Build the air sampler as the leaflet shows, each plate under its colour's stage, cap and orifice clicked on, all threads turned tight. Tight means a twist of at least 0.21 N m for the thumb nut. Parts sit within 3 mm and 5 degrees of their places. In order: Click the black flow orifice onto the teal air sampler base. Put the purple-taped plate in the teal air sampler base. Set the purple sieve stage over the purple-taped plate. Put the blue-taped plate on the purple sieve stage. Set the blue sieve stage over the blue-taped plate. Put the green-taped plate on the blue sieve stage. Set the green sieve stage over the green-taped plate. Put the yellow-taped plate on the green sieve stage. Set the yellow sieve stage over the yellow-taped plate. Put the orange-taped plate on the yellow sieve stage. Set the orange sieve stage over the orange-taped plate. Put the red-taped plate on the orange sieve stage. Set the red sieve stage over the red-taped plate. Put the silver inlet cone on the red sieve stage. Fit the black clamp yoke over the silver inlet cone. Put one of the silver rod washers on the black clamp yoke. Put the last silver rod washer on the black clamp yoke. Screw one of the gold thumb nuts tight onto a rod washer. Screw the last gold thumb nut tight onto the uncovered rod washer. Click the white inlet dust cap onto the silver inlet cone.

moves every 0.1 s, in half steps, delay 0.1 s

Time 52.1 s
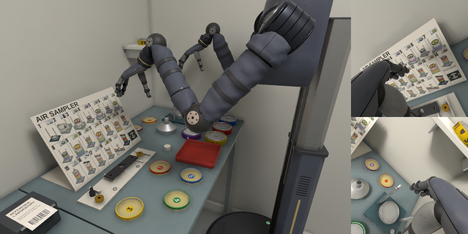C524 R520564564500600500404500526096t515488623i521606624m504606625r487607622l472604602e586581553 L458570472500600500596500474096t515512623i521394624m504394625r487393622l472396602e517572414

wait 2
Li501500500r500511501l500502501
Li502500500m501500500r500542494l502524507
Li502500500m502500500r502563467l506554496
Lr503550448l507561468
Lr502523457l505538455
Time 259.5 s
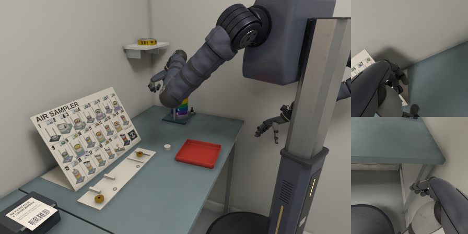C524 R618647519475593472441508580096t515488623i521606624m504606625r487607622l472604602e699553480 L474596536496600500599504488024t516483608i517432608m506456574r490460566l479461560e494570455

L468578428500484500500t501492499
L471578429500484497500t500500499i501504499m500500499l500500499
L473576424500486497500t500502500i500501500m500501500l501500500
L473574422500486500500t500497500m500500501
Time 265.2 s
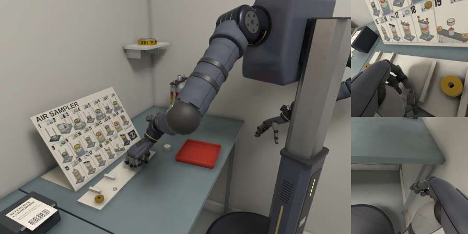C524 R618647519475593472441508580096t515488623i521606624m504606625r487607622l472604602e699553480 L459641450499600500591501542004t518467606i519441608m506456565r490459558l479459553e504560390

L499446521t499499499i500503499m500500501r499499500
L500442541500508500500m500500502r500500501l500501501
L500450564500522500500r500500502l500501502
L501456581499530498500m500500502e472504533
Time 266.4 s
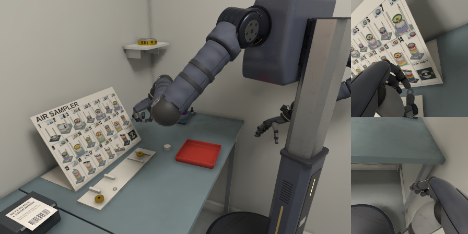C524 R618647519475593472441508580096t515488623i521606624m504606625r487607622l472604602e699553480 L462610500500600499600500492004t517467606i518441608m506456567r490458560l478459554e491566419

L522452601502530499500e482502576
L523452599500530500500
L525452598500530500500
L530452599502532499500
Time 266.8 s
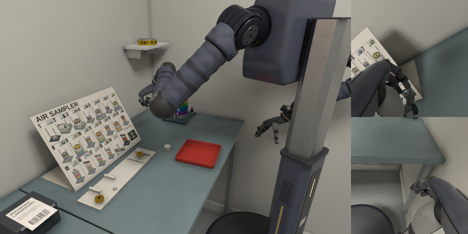C524 R618647519475593472441508580096t515488623i521606624m504606625r487607622l472604602e699553480 L467600522500600499595500469004t517467606i518441608m506456567r490458560l478459554e488567437

L536452596502532499500
L539452594500532500500
L541452593500532500500
L541454590502532499500e499476575
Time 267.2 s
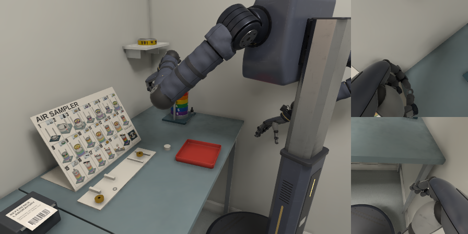C524 R618647519475593472441508580096t515488623i521606624m504606625r487607622l472604602e699553480 L475589542500600499585499447004t517467606i518441608m506456567r490458560l478459554e488564455

L540456586503532500500
L540456586503530500500
L546456586500528500500
L553458588500526500500
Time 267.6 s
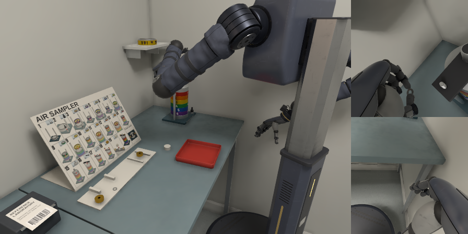C524 R618647519475593472441508580096t515488623i521606624m504606625r487607622l472604602e699553480 L484580561500600499571500429004t517467606i518441608m506456567r490458560l478459554e490558472

L560466588500530500500
L564472587502532499500
L564478587502534499500
L565488584502534499500
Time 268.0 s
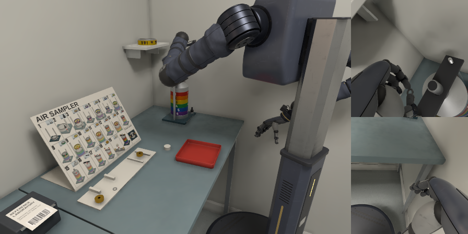C524 R618647519475593472441508580096t515488623i521606624m504606625r487607622l472604602e699553480 L497573581500600499553499415004t517467606i518441608m506456567r490458560l478459554e496551488

L564500580502532499500i501504498e535470556
L553516563501524502500t500497499i501505498
L533528538501512502500m500500499r500500499l501500499
L517526517i501505497m500500498r500500498
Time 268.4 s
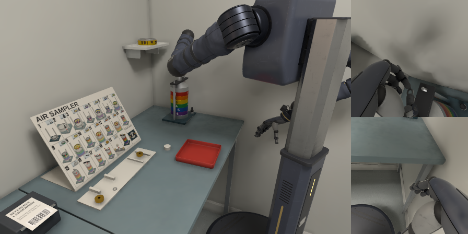C524 R618647519475593472441508580096t515488623i521606624m504606625r487607622l472604602e699553480 L510574596499600498534499406004t517467607i518441608m506456567r490458560l478459554e504547497

L504514505l500500498
Lt500498499i501503498l500500499
Li500503499m500500501r500500501l500500501
Lt500497498m500500502
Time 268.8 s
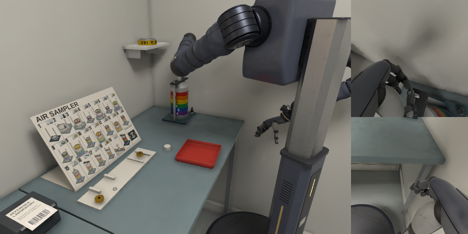C524 R618647519475593472441508580096t515488623i521606624m504606625r487607622l472604602e699553480 L511577597500600499534499406004t517468607i519442607m506456566r490458558l478459553e505548498

L499502498r500500502
L499506498
L497510500
L497512500
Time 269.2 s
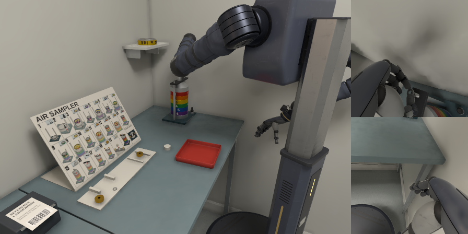C524 R618647519475593472441508580096t515488623i521606624m504606625r487607622l472604602e699553480 L511577597500600499534499406004t517467607i518441608m506456567r490458560l478459554e505548497

L497512500
L498512501
L500510500
L502508499
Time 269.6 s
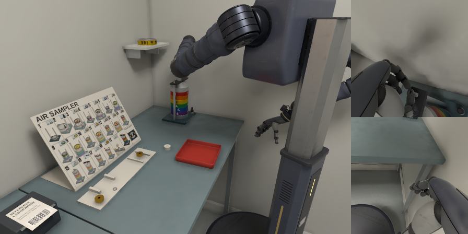C524 R618647519475593472441508580096t515488623i521606624m504606625r487607622l472604602e699553480 L510580597500600499534499406004t517467607i518441608m506456567r490458560l478459554e505549497

L500508500
L500510500
L500512500
L500512500
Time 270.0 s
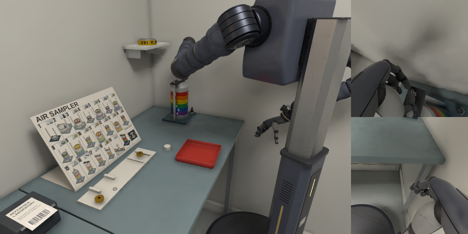C524 R618647519475593472441508580096t515488623i521606624m504606625r487607622l472604602e699553480 L511582597500600499534499406004t517467607i518441608m506456567r490458560l478459554e505550497

L500510500
L500510500
L500510500
L500508500
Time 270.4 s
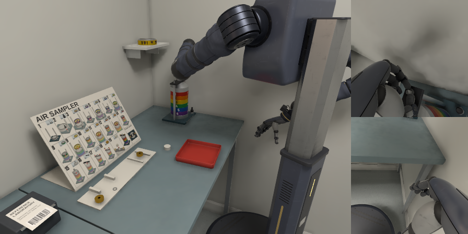C524 R618647519475593472441508580096t515488623i521606624m504606625r487607622l472604602e699553480 L511584597500600499534499406004t517467607i518441608m506456567r490458560l478459554e506551496

hold
hold
Lt500499499i501502498
Lt500499500i500501500
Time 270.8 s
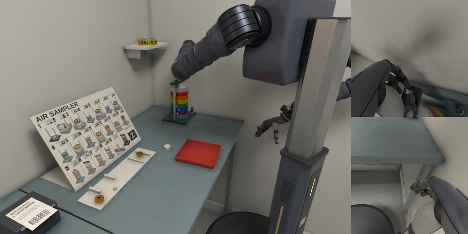C524 R618647519475593472441508580096t515488623i521606624m504606625r487607622l472604602e699553480 L511585597500600499534499406004t517467607i518442608m506456567r490458560l478459554e506551496

Lt500501500i500499500
Lt500503500i499497500
Lt500504500i499496500
Lt500502500
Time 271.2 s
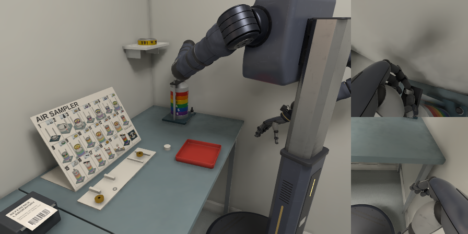C524 R618647519475593472441508580096t515488623i521606624m504606625r487607622l472604602e699553480 L511585597500600499534499406006t517469607i518440608m506456567r490458560l478459554e506551496

hold
hold
Li500499501
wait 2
L497476497i500499500
L492452491t500503500i499494500m500500501r500500501l500500501
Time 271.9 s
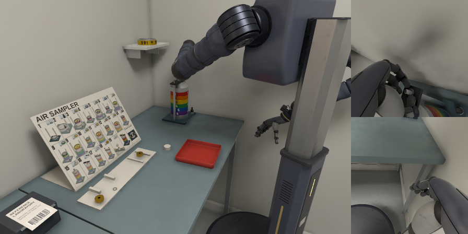C524 R618647519475593472441508580096t515488623i521606624m504606625r487607622l472604602e699553480 L511583597500600499534499406009t517470607i518437608m506456567r490458560l478459554e505551496

L475444466500504500500m500501504r500501503l500501502
L457454440500506500500m500501505r500502503l501502503
L442476418499506498500i500499500m500500504r500501503l501501503e439512431
L437498409499508498500m500500503r500500502l501501502e438518416
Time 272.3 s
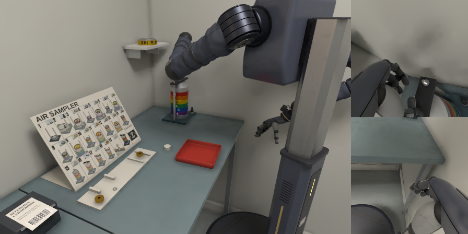C524 R618647519475593472441508580096t515488623i521606624m504606625r487607622l472604602e699553480 L502574586499600499531500405014t517473607i517432608m506457572r490460564l479461557e496551488

L438514406499510498500r500500502l500500502
L441520407499510498500r500500502
L445526409500508500500
L446534410500508500500
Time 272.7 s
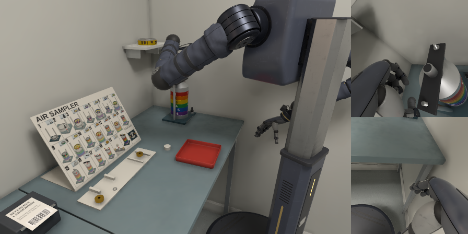C524 R618647519475593472441508580096t515488623i521606624m504606625r487607622l472604602e699553480 L489578566500600500524500403014t517474607i517432608m506457574r490460566l479461559e485556467

L450546412499508498500
L452554415499506498500
L456560417500506500500
L461562416500508500500
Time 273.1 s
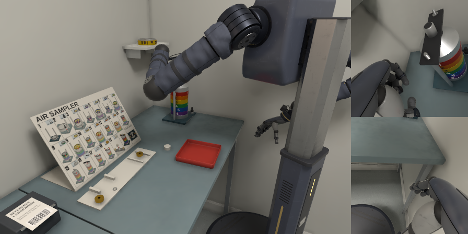C524 R618647519475593472441508580096t515488623i521606624m504606625r487607622l472604602e699553480 L478589547500600500519500402014t517474607i517432608m506457574r490460566l479461559e481559445

L462562415500508500500
L461560413500508500500
L462560415499508498500
L462562415499506498500
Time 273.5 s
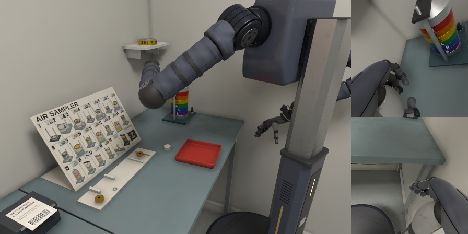C524 R618647519475593472441508580096t515488623i521606624m504606625r487607622l472604602e699553480 L470602528500600500512500401014t517474607i517432608m506457574r490460566l479461559e481557425

L462562415500506500500
L464560414500508500500
L467560414500508500500
L467558411500506500500
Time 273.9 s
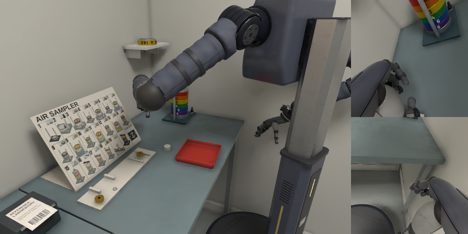C524 R618647519475593472441508580096t515488623i521606624m504606625r487607622l472604602e699553480 L462616510500600500507500400014t517474607i517432608m506457574r490460566l479461559e481552410

L469550407500506500500
L470538401500508500500
L471526397500508500500
L473518393500508500500
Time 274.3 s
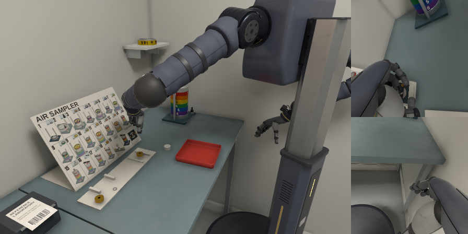C524 R618647519475593472441508580096t515488623i521606624m504606625r487607622l472604602e699553480 L455624488500600500502500400014t517474607i517432608m506457574r490460566l479461559e482543399

L475514392500508500500
L478514392500508500500
L480514393499510498500
L483514393499510498500
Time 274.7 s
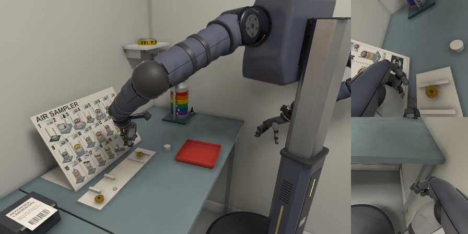C524 R618647519475593472441508580096t515488623i521606624m504606625r487607622l472604602e699553480 L450627465500600500496500400014t517474607i517432608m506457574r490460566l479461559e485534389

L485514392500510500500
L488514389500510500500
L488514389500510500500e520494477
L486514390500510500500e519500482
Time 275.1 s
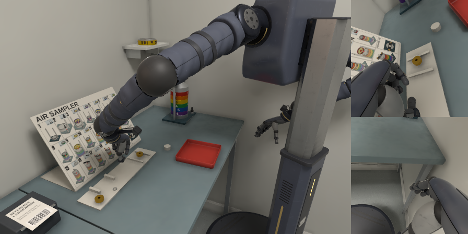C524 R618647519475593472441508580096t515488623i521606624m504606625r487607622l472604602e699553480 L446630441500600500489500401014t517474607i517432608m506457574r490460566l479461559e489532383

L487512395500508500500
L490514401499508498500
L490510421
L493506447500504500500
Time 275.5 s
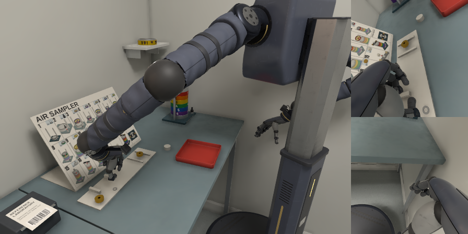C524 R618647519475593472441508580096t515488623i521606624m504606625r487607622l472604602e699553480 L444633420501600500484500401014t517474607i517432608m506457574r490460566l479461559e493535380

L496504473
hold
hold
hold
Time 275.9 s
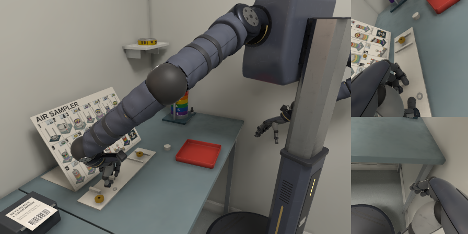C524 R618647519475593472441508580096t515488623i521606624m504606625r487607622l472604602e699553480 L443633417500600501483501402014t517474607i517432608m506457574r490460566l479461559e494536380

L499518498498502501500
L499534498
L500536500
L500530500
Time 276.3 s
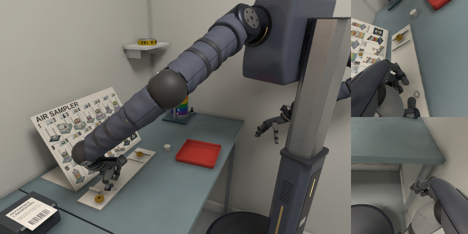C524 R618647519475593472441508580096t515488623i521606624m504606625r487607622l472604602e699553480 L443639416500600500482500402014t517474607i517432608m506457574r490460566l479461559e494541383

L500526500
L500522500
L501512502
hold
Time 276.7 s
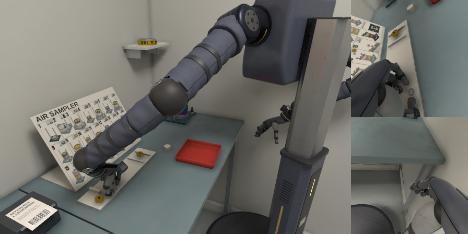C524 R618647519475593472441508580096t515488623i521606624m504606625r487607622l472604602e699553480 L443643416500600500482500402014t517474607i517432608m506457574r490460566l479461559e495546386

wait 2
L500502500
hold
L500504500
hold
Lt500495500i500505501
hold
L500506497
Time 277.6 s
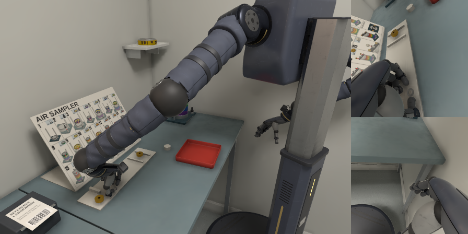C524 R618647519475593472441508580096t515488623i521606624m504606625r487607622l472604602e699553480 L443643417500600500482500402010t517471607i517435608m506457574r490460566l479461559e495546386

L500506497i500505500
Lt500499500
Lt500498500i500505501
Lt500497500i500504501
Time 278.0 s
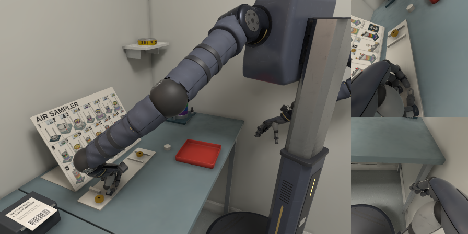C524 R618647519475593472441508580096t515488623i521606624m504606625r487607622l472604602e699553480 L443643417500600500482500402005t517468606i518440607m506457574r490460566l479461559e494546386

L500504497t500497500i500504501
L500504497497500500500t500501500i500501500
Lt501498498i501503498m500500499r500500499l500500499
Lt501497498i501503498m500500497r500500497l501500497
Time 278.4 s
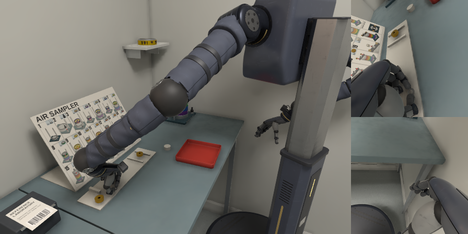C524 R618647519475593472441508580096t515488623i521606624m504606625r487607622l472604602e699553480 L443643417500600499482499402003t517468607i518442608m506457574r490460566l479461559e494546386

Lt501496498i501504499
Lt500496498m500500497r500500497l501499497
Lm500500497r500500497l500500498
Lm500500497r500500497l500500498
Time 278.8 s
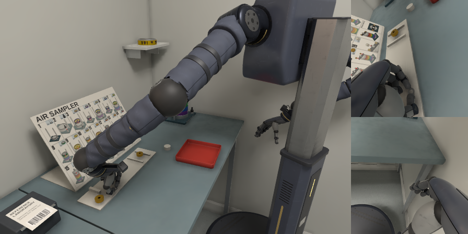C524 R618647519475593472441508580096t515488623i521606624m504606625r487607622l472604602e699553480 L443643417500600499482499402003t518467607i519442608m506457570r490460562l479461556e494546386

Li500504498m500500497r500500497l500499498
hold
L500498500m500500497r500499498l500499498
L500492500
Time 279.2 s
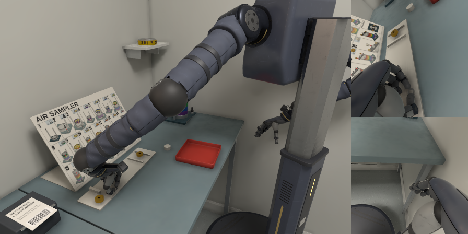C524 R618647519475593472441508580096t515488623i521606624m504606625r487607622l472604602e699553480 L443643417500600499482499402003t518467607i518442608m507457567r490460559l479460553e494546386

L499484498
L500478497t500497498m500499499r499499499l500499500
L502468506t500498499i501503499m500499501r499499500l500500501
L502452522r500499501
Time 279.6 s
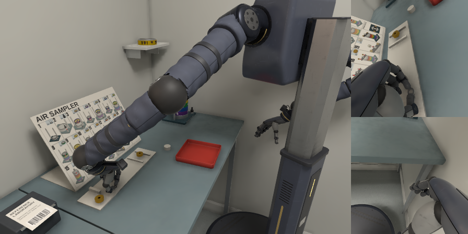C524 R618647519475593472441508580096t515488623i521606624m504606625r487607622l472604602e699553480 L443640416500600499482499402003t518467607i518442608m507456565r490459558l478459552e494541383

L503452549500498500500m500500502r500500502l501501502
L507466582500496500500m500500502e485464497
L507478605502494499500e476474512
L506482610502494499500e472484520
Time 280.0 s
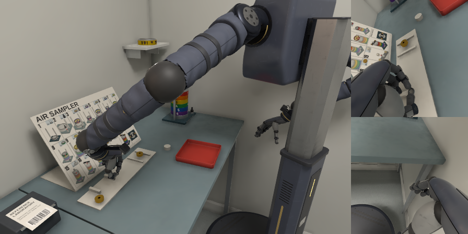C524 R618647519475593472441508580096t515488623i521606624m504606625r487607622l472604602e699553480 L444631429500600499484499401003t518467607i519442608m507456567r490459560l479460554e491533382

L506484610500494500500e478498523
L508484609501494502500e480510526
L508484609501494502500i500503498e480514529
L512484608500494500500t500497498i500505498m500500499e481522533
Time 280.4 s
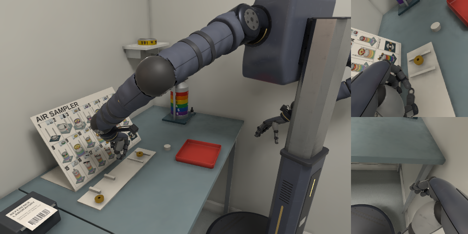C524 R618647519475593472441508580096t515488623i521606624m504606625r487607622l472604602e699553480 L446628453500600499488499401003t518467607i519442608m507456567r490459560l479460554e486534388

L515484608500494500500t500496498r500500499l500499499e482524535
L521484609503494500500m500500498r500499498e484528538
L524480606503494500500l500499498
L526470602t500498499i501504498l501500500
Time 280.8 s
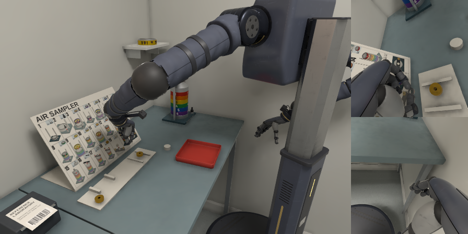C524 R618647519475593472441508580096t515488623i521606624m504606625r487607622l472604602e699553480 L450624477500600500492500400003t518467607i518442609m507456566r490458559l478459553e482539396

L529460597500496500500m500500501r500500501l500501501
L531450593500494500500m500500502
L534446591r500501501
L536444586500494500500
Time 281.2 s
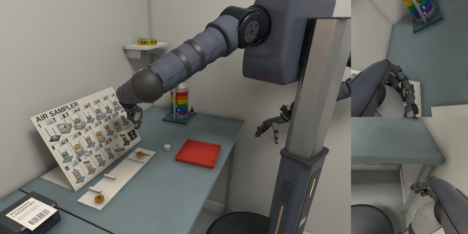C524 R618647519475593472441508580096t515488623i521606624m504606625r487607622l472604602e699553480 L456615498500600499495499400003t518467607i519442608m507456567r490458559l478460554e479544405

L536442586500494500500
L539442587502494499500
L539442587
L540444586500496500500
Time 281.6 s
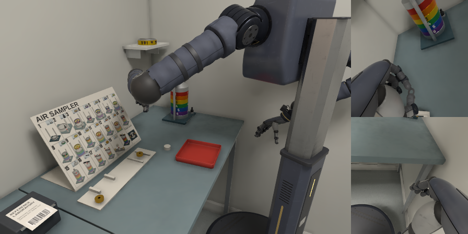C524 R618647519475593472441508580096t515488623i521606624m504606625r487607622l472604602e699553480 L465603517500600500499500400003t518467607i519442608m507456567r490459560l478460554e478549417

L543444586500494500500
L548444585
L549444581500496500500
L551444580500496500500
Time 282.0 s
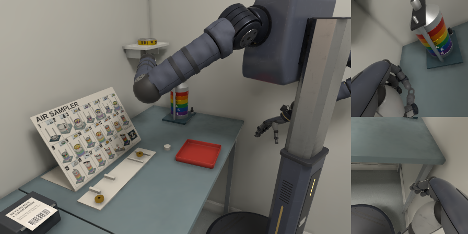C524 R618647519475593472441508580096t515488623i521606624m504606625r487607622l472604602e699553480 L475590535500600500502500400003t518467607i519442608m507456567r490459560l478460554e477553435

L551444580501494502500
L552446581501494502500
L554452580500494500500
L558462579500496500500
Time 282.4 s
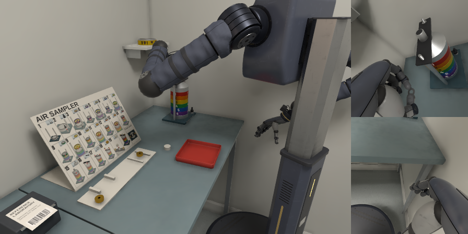C524 R618647519475593472441508580096t515488623i521606624m504606625r487607622l472604602e699553480 L486578553500600500507500400003t518467607i519442608m507456567r490459560l478460554e479553455

L550480565
L535502544
L519512523
L506510508500498500500
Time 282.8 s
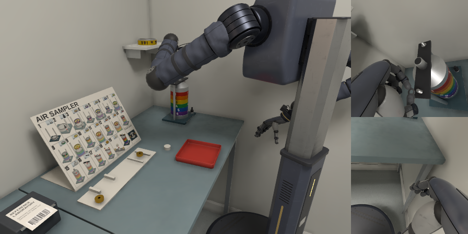C524 R618647519475593472441508580096t515488623i521606624m504606625r487607622l472604602e699553480 L496576565500600500508500400003t518467607i519442608m507456567r490459560l478460554e483553467

hold
hold
hold
L500502500
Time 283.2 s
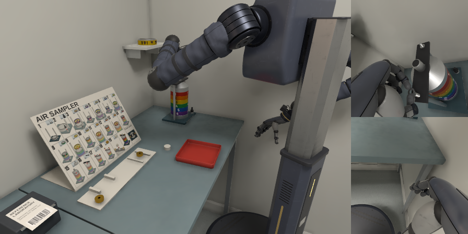C524 R618647519475593472441508580096t515488623i521606624m504606625r487607622l472604602e699553480 L496577565500600500509500400003t518467607i519442608m507456567r490459560l478460554e484554467

L497506500
L497510500
L497510500
L497510500
